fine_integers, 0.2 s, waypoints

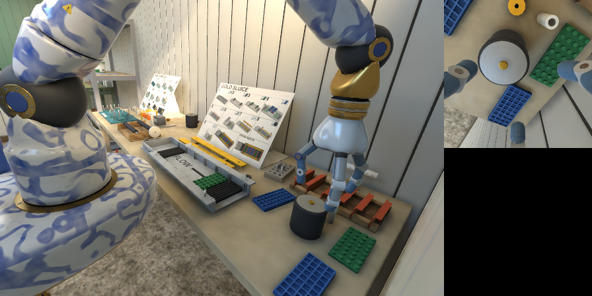R 458 -309 125, 0 -1 -100, 3 -100 1, 91, tips 0 -54 147, 46 26 146, -46 26 146. Base. Camera 68 -440 348, 60 71 -38, 78 -63 4
45805,-30938,12532,31273,428,-9,9065,0,-5384,14692,4587,2636,14634,-4619,2648,14627,0,0,0

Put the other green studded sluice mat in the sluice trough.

45766,-30862,12574,31259,428,-4,9122,0,-5376,14691,4618,2651,14635,-4652,2662,14628,654,-3070,-12
